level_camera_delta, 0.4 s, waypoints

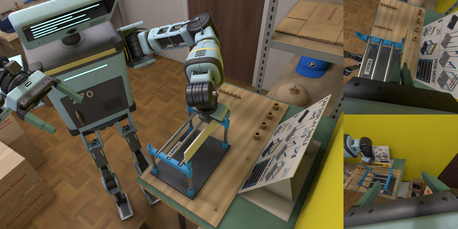R -320 427 467, 78 57 -27, -30 -5 -95, 110. L 93 659 632, 28 88 38, 80 0 -60, 5. Base. Camera 937, -7 70 71, 99 10 0

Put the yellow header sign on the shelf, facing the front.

R500500499500500500500 L500519499500500500495 B500500500
